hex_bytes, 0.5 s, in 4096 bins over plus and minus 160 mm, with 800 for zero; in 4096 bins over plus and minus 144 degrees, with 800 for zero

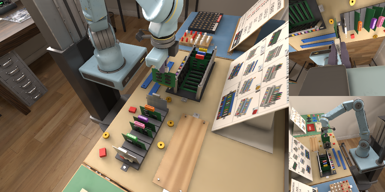R 25 353 422, 0 100 0, -47 0 -88, 9. Base. Camera 567, -9 76 65, 99 11 0

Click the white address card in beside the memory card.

9AA2357FB800800800FFF800800800
